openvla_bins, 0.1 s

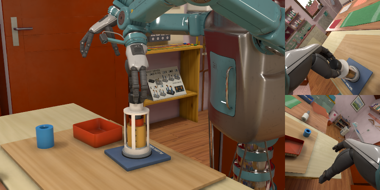R -148 -148 1314, 1 97 25, -98 6 -21, 96, tips 15 -12 123, 21 106 124, 4 106 125. L -18 0 1004, 0 97 25, -25 -24 94, 39, tips 16 -19 124, 22 -74 125, 5 -74 125. Base. Camera 447, -1 -97 -25

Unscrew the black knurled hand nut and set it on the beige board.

128 128 128 128 128 128 255 128 128 128 128 128 128 128 128 128 127 128 128 129 158 136 135 128 130 128 128 127 128 128 126 128 128 128 128
